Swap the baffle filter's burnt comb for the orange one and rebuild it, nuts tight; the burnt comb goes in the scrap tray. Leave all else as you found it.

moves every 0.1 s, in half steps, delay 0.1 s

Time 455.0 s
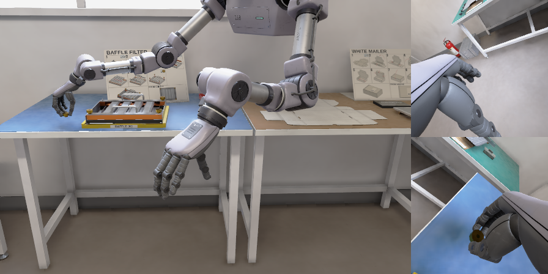C520 R354595591500600500401500490018t515529624i522562626m505561625r488556622l470556609e457541612 L488584413500600500584500554096t515512623i526395624m505394625r484394622l460398603e564551483

R536468579498466499500t501516496i499490497
R538480583498464499500
R539488584498462499500t502516496
R538494583498464499500m500494498
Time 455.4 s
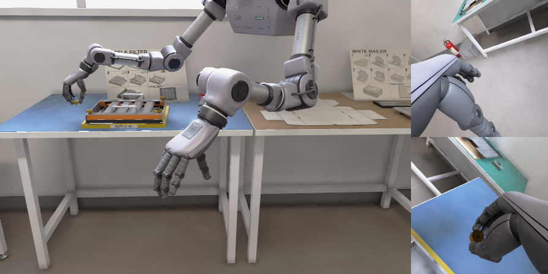C520 R361587607499600501406500466018t514529624i522562626m505562625r488556622l470556609e463546634 L488584413500600500584500554096t515512623i526395624m505394625r484394622l460398603e564551483

R538498586500464500500
R540500587500464500500
R540500587498466499500
R535500584498470499500
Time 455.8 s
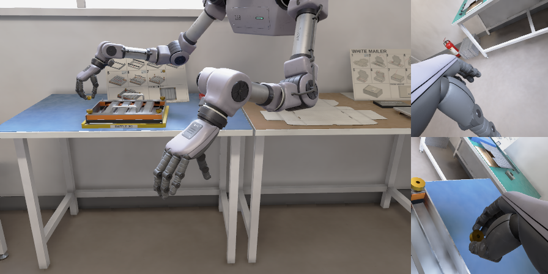C520 R370587624499600501418500443018t515529624i522562626m505562626r488556622l470556609e468541659 L488584413500600500584500554096t515512623i526395624m505394625r484394622l460398603e564551483

R531500578498474499500
R524498558498480499500
R517498540498488499500
R509500522t503513497i499491497m500495498
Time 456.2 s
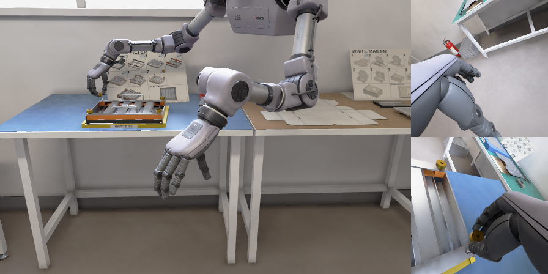C520 R377586639499600500431500428018t515529624i522562626m505562626r488556622l470556609e471530677 L488584413500600500584500554096t515512623i526395624m505394625r484394622l460398603e564551483

Rt503510497i499492497
hold
Rt501511497m500496498
hold
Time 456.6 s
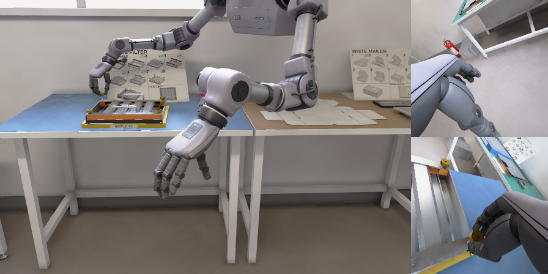C520 R378586641500600500432500427018t516528624i522562625m505561625r488556622l470556609e471527679 L488584413500600500584500554096t515512623i526395624m505394625r484394622l460398603e564551483

R499510502
R500520500500498500500
R501524498
R500518500500504500500
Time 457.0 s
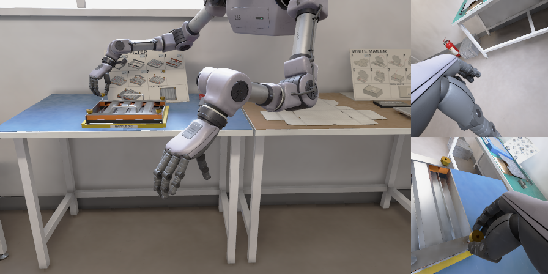C520 R378589642500600500432500426018t516528624i522562625m505561625r488556622l470556609e471529678 L488584413500600500584500554096t515512623i526395624m505394625r484394622l460398603e564551483

R497510500501524498500
R500504500501546498500
R501502498502568501500t501512497
R501500498502584501500t501514496i499491497
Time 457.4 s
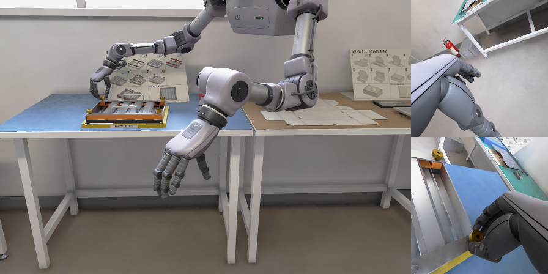C520 R378591642501600500421501438018t516528624i522562625m505561625r488556622l470556609e474532677 L488584413500600500584500554096t515512623i526395624m505394625r484394622l460398603e564551483

R498500499500592503500t502515496i499490497m500495498
R498500499500594503500t503516496m500494498
R498500499502596501500
R498500499500588500500
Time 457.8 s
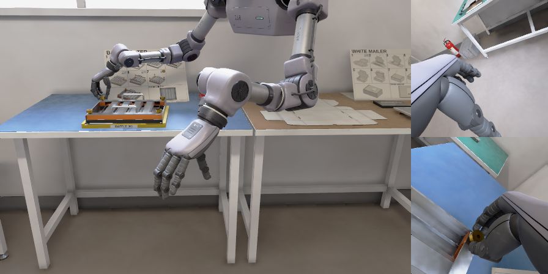C520 R378591642500600500400500497018t515529624i522562625m505562625r488556622l470556609e479542671 L488584413500600500584500554096t515512623i526395624m505394625r484394622l460398603e564551483

R498498499500556500500
hold
R498500499
hold
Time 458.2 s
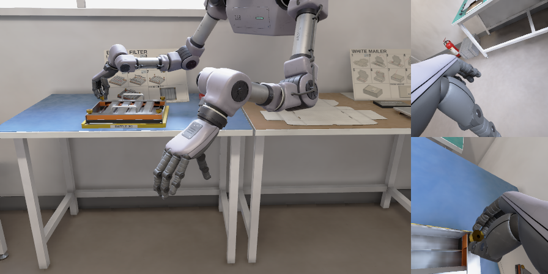C520 R377591642500600500408500538018t515529624i522562625m505562625r488556622l470556609e478548659 L488584413500600500584500554096t515512623i526395624m505394625r484394622l460398603e564551483

Rt502510497i499493498m500496498
Rt501503499i500498499m500499499
Rt500499500i500501500m500501500
Rr500501500l500501500
Ri500501500m500501500r500502500l500502500
Rt501500500i500501500m500501500r500502500
Rt500498500i500503500m500503500r500504500l499504500
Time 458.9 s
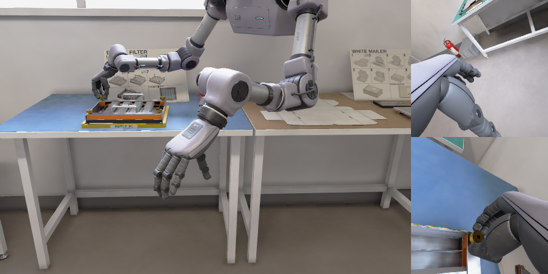C520 R377591641500600500408500538022t514527625i522563625m505563626r488557622l470558609e478548659 L488584413500600500584500554096t515512623i526395624m505394625r484394622l460398603e564551483

Rt501494500i501507500m500508500r499508500l498507500
Rt500491500i501510500m500510500r499514500l498510500
Rt500494500r499514500l497514500
hold
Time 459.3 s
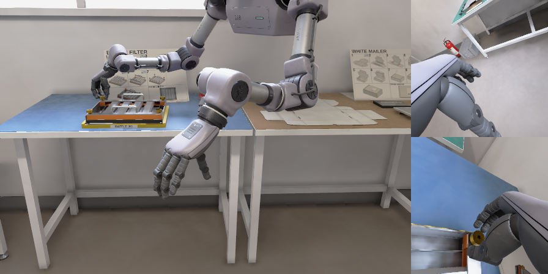C520 R377591641500600500408500538037t515520625i523572625m505572626r487568622l468566609e478548659 L488584413500600500584500554096t515512623i526395624m505394625r484394622l460398603e564551483

hold
hold
hold
R498500496t500501500
R485500474
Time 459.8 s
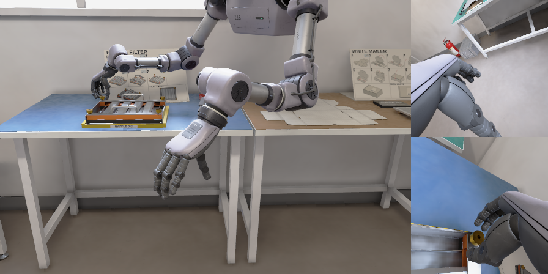C520 R377591641500600500408500538041t515519625i523574625m505574626r487574622l466575609e478548659 L488584413500600500584500554096t515512623i526395624m505394625r484394622l460398603e564551483

R477500450
R497498440
R528500456
R542502504
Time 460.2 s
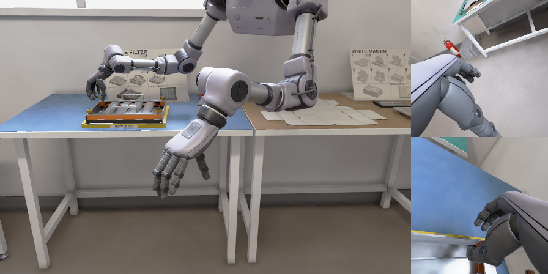C520 R376591632500600500408500538040t515519625i523574625m505574626r487574622l466575609e476551650 L488584413500600500584500554096t515512623i526395624m505394625r484394622l460398603e564551483

R537502550
R536504582
R534504581r501490498
R502506554m500491498r500497499
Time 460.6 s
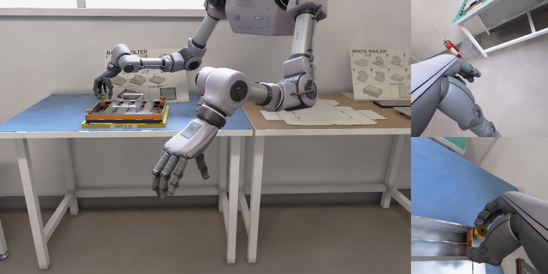C520 R382591641499600500407499537045t515519625i523580626m505579626r487575622l466575609e482550661 L488584413500600500584500554096t515512623i526395624m505394625r484394622l460398603e564551483

R464504518i499491499m500497499
R443498460500502500500i500497500r500501501
R454498418m500501500
R495500414i500501500
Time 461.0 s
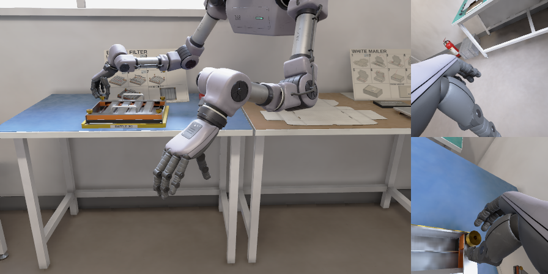C520 R375591641500600500408500538039t515519625i523574625m505574625r487574622l466575609e478548660 L488584414500600500584500554096t515512623i526395624m505394625r484394622l460398603e564551483

R530502443
R539502504
R536500552
R536504582r501494499
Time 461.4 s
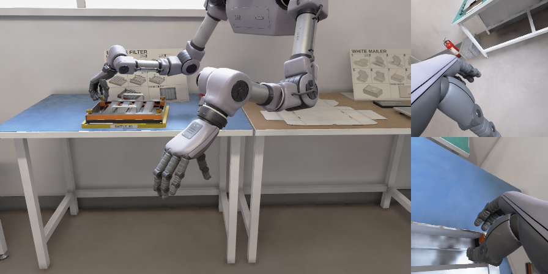C520 R379591633499600500407499538040t515519625i523574625m505574625r486583623l466575609e479553650 L488584413500600500584500554096t515512623i526395624m505394625r484394622l460398603e564551483

R533504580r501490498
R504506555m500491499r500497499
R465504516i499491500
R443498460i500497500m500499500r500501500
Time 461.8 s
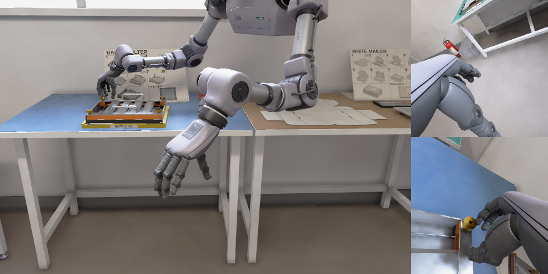C520 R382592646500600501408500538040t515519625i523576625m505574625r487574621l466575609e483546667 L489584414500600500584500554096t515512623i526395624m505394625r484394622l460398603e564551483

R451498418
R494500415m500501500
R529502442i500501500
R540502503
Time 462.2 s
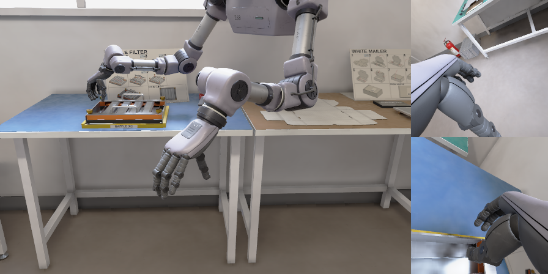C520 R376591632500600500408500538039t515519625i523574625m505574625r487574621l466575609e476551650 L488584413500600500584500554096t515512623i526395624m505394625r484394622l460398603e564551483

R535500554
R536504582
R534504581r501490499
R502506554m500491499r500497500
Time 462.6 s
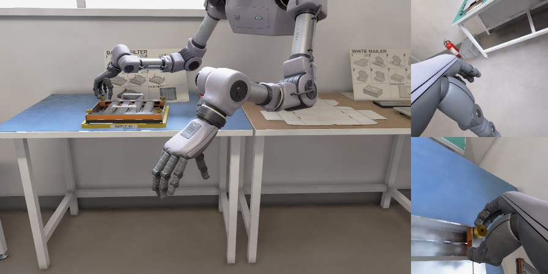C520 R382591641499600500407499538045t515519625i524581626m505579626r487576621l466575609e482550660 L488584413500600500584500554096t515512623i526395624m505394625r484394622l460398603e564551483

R464504518i499491500
R444498461i500497500m500499500r500501500
R454498418m500501500
R494500415r500501500
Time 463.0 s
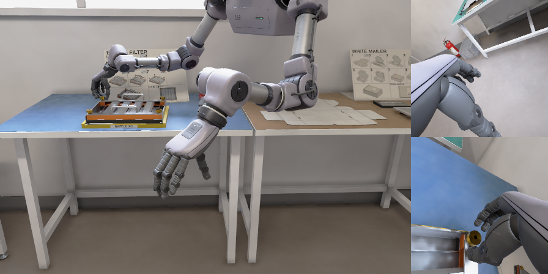C520 R376591641500600500408500538039t515519625i523574626m505573625r487574621l466575609e478548660 L488584413500600500584500554096t515512623i526395624m505394625r484394622l460398603e564551483

R529502442
R540502503
R535500554
R536504582r501494500
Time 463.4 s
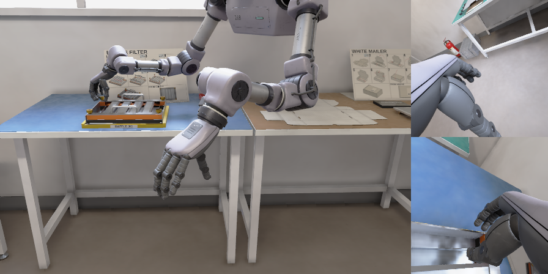C520 R379591632499600500407499538040t515519625i523574626m505574625r486583622l466575609e479553650 L488584413500600500584500554096t515512623i526395624m505394625r484394622l460398603e564551483

R534504581r501489499
R504506555m500491498r500496500
R464504518i499491499m500497499r500499500
R443498460r500502500
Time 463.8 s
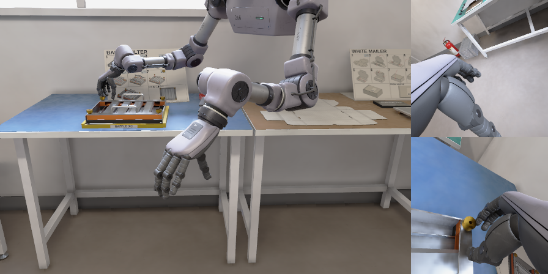C520 R382592646500600501408500538040t515519625i523575626m505574625r487573622l466575609e483547667 L489584414500600500584500554096t515512623i526395624m505394625r484394622l460398603e564551483

R451498418i500500499
R494500415i500501500r500501500
R529502444
R542500501
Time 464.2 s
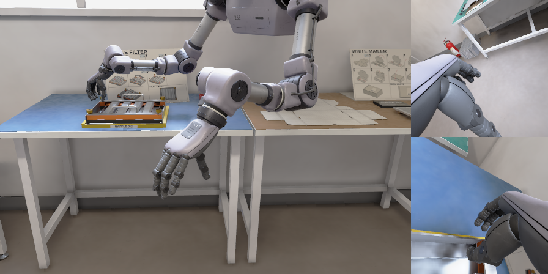C520 R376591632500600500408500538040t515520625i523574625m505574625r487575622l466575609e476551650 L488584413500600500584500554096t515512623i526395624m505394625r484394622l460398603e564551483

R536500552
R536504582r501493499
R534506581r501489499
R504506555r500497500
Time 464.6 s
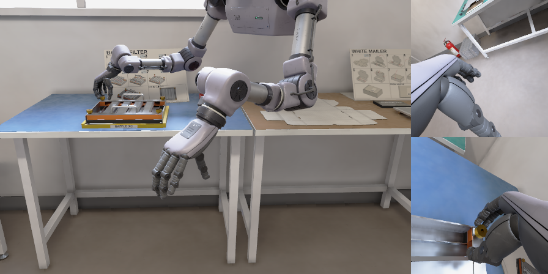C520 R382591641499600500407499538045t515520625i523580626m505579626r487575622l466575609e482550660 L488584413500600500584500554096t515512623i526395624m505394625r484394622l460398603e564551483

R465504516i499491500
R443498460i500497500r500502500
R454498418
R494500415i500501500r500501500
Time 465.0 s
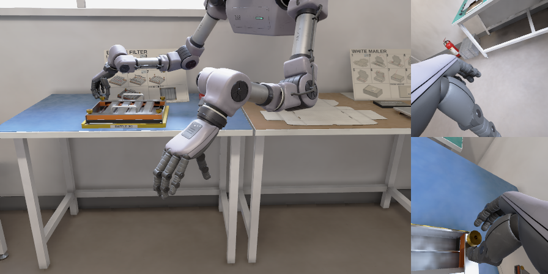C520 R375592640500600500408500538039t515519625i523573626m505574625r487574622l466575609e478548660 L488584413500600500584500554096t515512623i526395624m505394625r484394622l460398603e564551483

R529502444
R540500503
R536500552
R536504582r501493499
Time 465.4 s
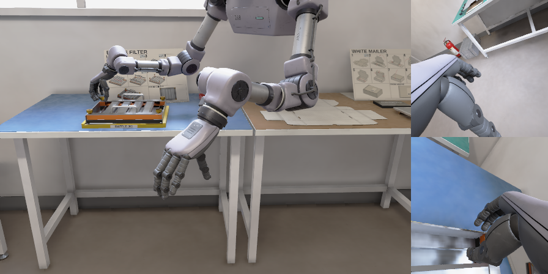C520 R379591632499600500407499538040t515519625i523574626m505574625r486583623l466575609e479553650 L488584413500600500584500554096t515512623i526395624m505394625r484394622l460398603e564551483

R533504582r501489498
R502506554m500491499r500496499
R465504516i499491499m500498500r500501500
R443498460i500497499r500502501
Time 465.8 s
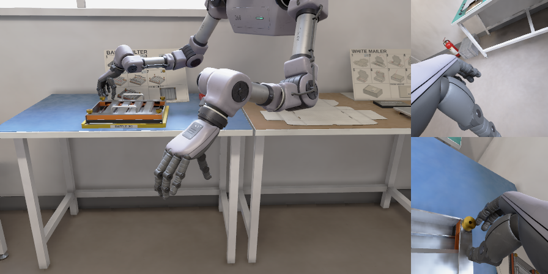C520 R382592646500600501408500538040t515519625i523575626m505574625r487573621l466575609e483547666 L489585414500600500584500554096t515512623i526395624m505394625r484394622l460398603e564551483

R454498418
R494500415i500501500
R529502442
R540502503
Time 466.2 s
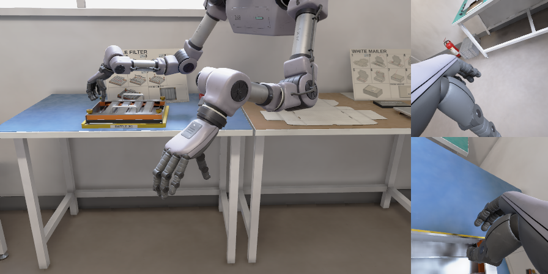C520 R376592631500600500408500538039t515519625i523574625m505574625r487575622l466575609e476551649 L488584413500600500584500554096t515512623i526395624m505394625r484394622l460398603e564551483

R535502554
R536504582r501494499
R534504581r501490498
R503504552m500492498r500497499
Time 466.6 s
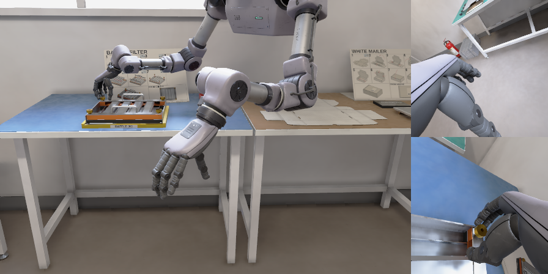C520 R382591641499600500407499538045t515520625i524580626m505579626r487576622l466575609e482550660 L488584413500600500584500554096t515512623i526395624m505394625r484394622l460398603e564551483

R464504518i499491500
R442498461i500497500r500501501
R449498422m500500501
R475500434
